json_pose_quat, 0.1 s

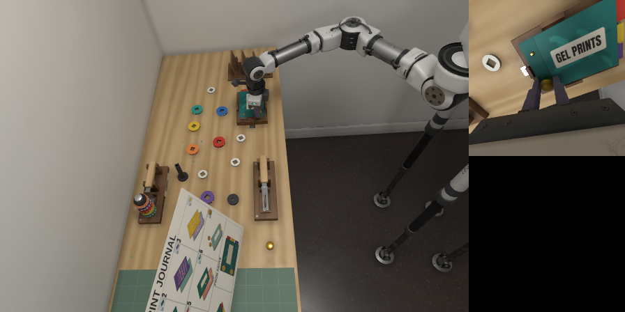R 819 -76 55, -1 -2 -100, -1 -100 2, 25. Base. Camera 640 749 1008, 20 -52 -83, -97 -20 -12
{"arm": {"position": [0.819, -0.076, 0.055], "rotation": [0.008, 1.000, -0.006, -0.006], "gripper": 0.025}, "base": [0.000, 0.000, 0.000]}

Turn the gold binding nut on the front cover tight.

{"arm": {"position": [0.819, -0.076, 0.054], "rotation": [0.008, 1.000, -0.015, -0.006], "gripper": 0.011}}
